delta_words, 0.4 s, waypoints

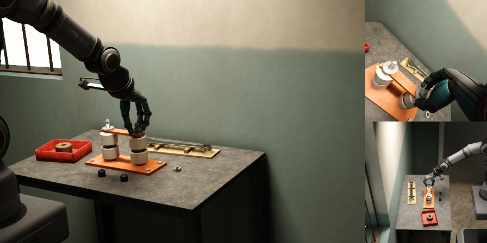R -141 413 1373, 0 100 -1, 59 1 81, 26, tips 13 20 104, 20 59 105, 6 59 105. Base. Camera 1319, -2 28 96, 100 6 0

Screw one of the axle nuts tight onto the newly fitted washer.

R right 1 up 1 away 1 ccw 39 open 1t500500500i500500500m500500500 B500500500
